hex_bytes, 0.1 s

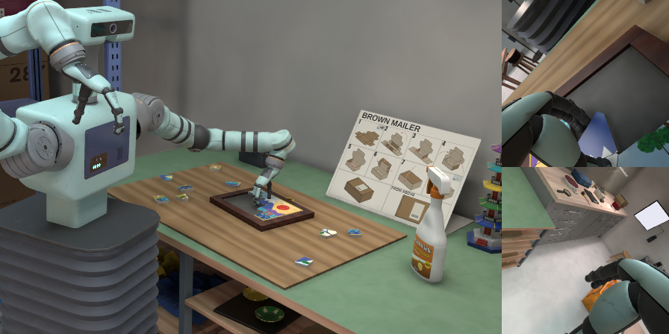R -267 338 1215, 0 100 0, 90 0 -44, 81, tips 13 -10 103, 18 89 104, 3 90 105. L 83 833 2132, 10 99 13, 62 -16 77, 45, tips 13 -10 104, 18 -68 105, 3 -68 105. Base. Camera 874, 2 32 95, 100 -5 0

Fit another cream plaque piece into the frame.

8008008008008008000008008008008008008008008008007FE7F57D68008008006F3800800800800800800800800800800800800
